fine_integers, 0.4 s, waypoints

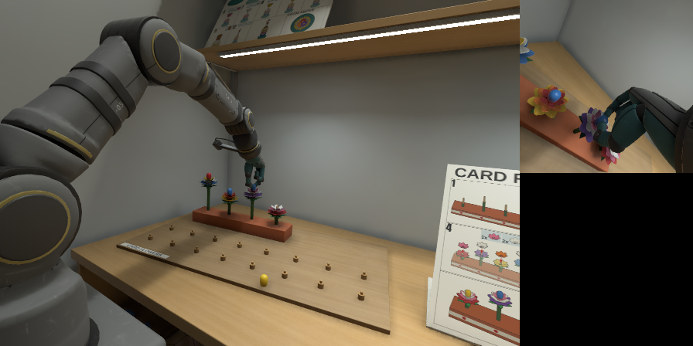R 633 96 142, -2 0 -100, 100 2 -2, 5, tips 15 26 91, 15 49 92, 6 38 52. Base. Camera -11 -340 314, 83 54 -16, 55 -83 5
63295,9637,14213,-21961,-22296,239,473,1496,2603,9128,1516,4882,9216,564,3790,5238,0,0,0

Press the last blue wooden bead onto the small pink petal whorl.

63323,9563,14467,-22002,-22316,181,880,1491,2291,9133,1515,5207,9217,565,3792,5229,8,-1,-4
